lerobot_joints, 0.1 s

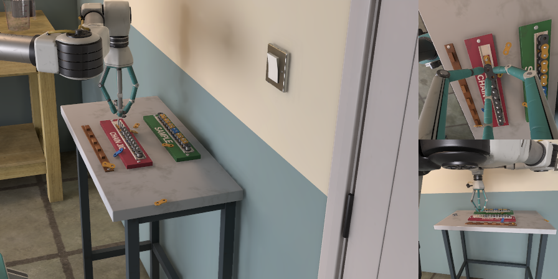R joints 92 45 -88 121 91 -91 121, 513 -136 70, 0 1 -100, 70 -71 -1, 20, tips 0 -17 199, 15 8 199, -13 7 199. Torso joints 343. Base. Camera 13 -1834 756, 39 83 -40, 91 -41 3
{"j1.pos": 92.4, "j2.pos": 45.4, "j3.pos": -88.1, "j4.pos": 120.9, "j5.pos": 91.0, "j6.pos": -91.3, "j7.pos": 120.7, "grip.pos": 11, "thumb_x.pos": 0.0, "thumb_y.pos": -16.6, "thumb_z.pos": 198.9, "index_x.pos": 15.0, "index_y.pos": 8.5, "index_z.pos": 199.5, "middle_x.pos": -13.0, "middle_y.pos": 7.4, "middle_z.pos": 199.0, "t1.pos": 343.3, "forward.pos": 0.0, "left.pos": 0.0, "turn_left.pos": 0.0}

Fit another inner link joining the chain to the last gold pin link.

{"j1.pos": 91.6, "j2.pos": 46.5, "j3.pos": -88.2, "j4.pos": 121.8, "j5.pos": 90.2, "j6.pos": -90.9, "j7.pos": 132.0, "grip.pos": 2, "thumb_x.pos": 0.0, "thumb_y.pos": -14.6, "thumb_z.pos": 198.1, "index_x.pos": 8.0, "index_y.pos": 5.5, "index_z.pos": 197.5, "middle_x.pos": -7.2, "middle_y.pos": 7.0, "middle_z.pos": 198.1, "t1.pos": 343.3, "forward.pos": 0.0, "left.pos": 0.0, "turn_left.pos": 0.0}
